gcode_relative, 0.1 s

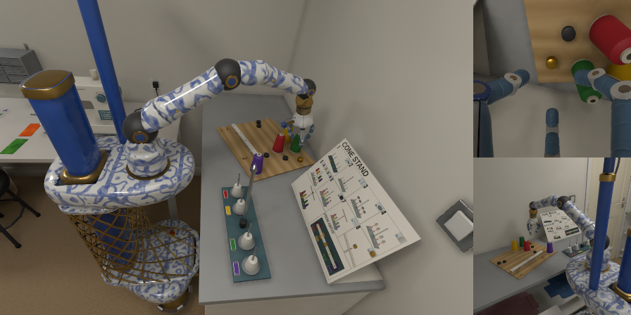R 704 142 1002, 21 5 -98, 22 97 10, 61, tips 0 -39 147, 33 19 146, -33 20 147. Base. Camera 274 -671 1603, 13 74 -66, 99 -10 9

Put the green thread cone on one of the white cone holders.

G91 G1 X9.0 Y20.0 Z-0.6 A0.0 B-1.0 C0.4 S60.9
